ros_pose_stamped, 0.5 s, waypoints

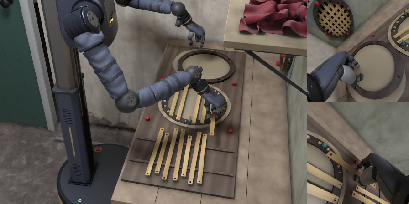R 583 -130 85, -1 -14 -99, 100 -5 0, 6, tips 15 32 124, 16 60 126, 6 45 63, -10 43 56, -22 42 51. L 468 362 125, 0 0 -100, -100 6 0, 12, tips 15 -28 124, 15 -66 126, 6 -44 74, -10 -40 66, -21 -39 60. Base. Camera 541 -1525 1285, -12 76 -63, 99 15 -1
right_pose: {position: {x: 0.5831, y: -0.1305, z: 0.0849}, orientation: {x: 0.725, y: 0.686, z: -0.050, w: 0.047}}
right_gripper: {position: 0.0055}
right_thumb: {thumb_x: 0.0153, thumb_y: 0.0321, thumb_z: 0.1242}
right_index: {index_x: 0.0161, index_y: 0.0600, index_z: 0.1255}
right_middle: {middle_x: 0.0061, middle_y: 0.0453, middle_z: 0.0632}
right_ring: {ring_x: -0.0099, ring_y: 0.0430, ring_z: 0.0558}
right_little: {little_x: -0.0217, little_y: 0.0417, little_z: 0.0510}
left_pose: {position: {x: 0.4680, y: 0.3621, z: 0.1245}, orientation: {x: -0.687, y: 0.727, z: 0.001, w: 0.001}}
left_gripper: {position: 0.0117}
left_thumb: {thumb_x: 0.0152, thumb_y: -0.0282, thumb_z: 0.1243}
left_index: {index_x: 0.0154, index_y: -0.0660, index_z: 0.1259}
left_middle: {middle_x: 0.0064, middle_y: -0.0439, middle_z: 0.0739}
left_ring: {ring_x: -0.0099, ring_y: -0.0405, ring_z: 0.0662}
left_little: {little_x: -0.0214, little_y: -0.0389, little_z: 0.0595}
base: {forward: 0.0000, left: 0.0000, turn_left: 0.000}

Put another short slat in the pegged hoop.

right_pose: {position: {x: 0.5796, y: -0.0116, z: 0.0811}, orientation: {x: 0.724, y: 0.686, z: -0.050, w: 0.047}}
right_gripper: {position: 0.0000}
right_thumb: {thumb_x: 0.0163, thumb_y: 0.0439, thumb_z: 0.1206}
right_index: {index_x: 0.0177, index_y: 0.0493, index_z: 0.1221}
right_middle: {middle_x: 0.0060, middle_y: 0.0448, middle_z: 0.0634}
right_ring: {ring_x: -0.0100, ring_y: 0.0433, ring_z: 0.0556}
right_little: {little_x: -0.0211, little_y: 0.0408, little_z: 0.0516}
left_pose: {position: {x: 0.4678, y: 0.3624, z: 0.1245}, orientation: {x: -0.687, y: 0.727, z: 0.001, w: 0.001}}
left_gripper: {position: 0.0119}
left_thumb: {thumb_x: 0.0150, thumb_y: -0.0281, thumb_z: 0.1243}
left_index: {index_x: 0.0150, index_y: -0.0662, index_z: 0.1259}
left_middle: {middle_x: 0.0063, middle_y: -0.0441, middle_z: 0.0736}
left_ring: {ring_x: -0.0099, ring_y: -0.0405, ring_z: 0.0656}
left_little: {little_x: -0.0206, little_y: -0.0390, little_z: 0.0590}
base: {forward: -0.0001, left: 0.0000, turn_left: 0.000}
